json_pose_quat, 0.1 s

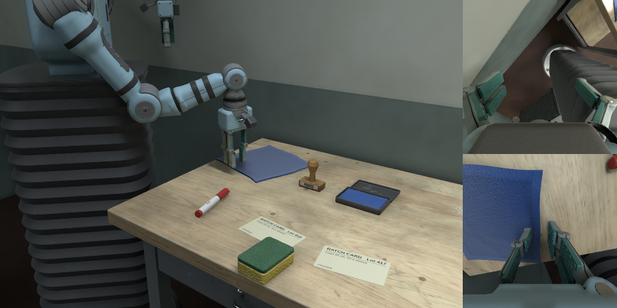R 437 -141 43, 2 5 -100, -89 -46 -4, 30. L 253 290 307, 0 0 -100, 0 -100 0, 120. Camera 305 -1234 482, 10 93 -36, 99 -11 -1
{"right": {"position": [0.437, -0.141, 0.043], "rotation": [0.026, -0.854, 0.520, 0.006], "gripper": 0.030}, "left": {"position": [0.253, 0.290, 0.307], "rotation": [0.000, 1.000, 0.000, 0.000], "gripper": 0.120}}

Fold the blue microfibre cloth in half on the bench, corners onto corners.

{"right": {"position": [0.436, -0.141, 0.038], "rotation": [0.028, -0.854, 0.520, 0.003]}, "left": {"position": [0.252, 0.290, 0.307]}}
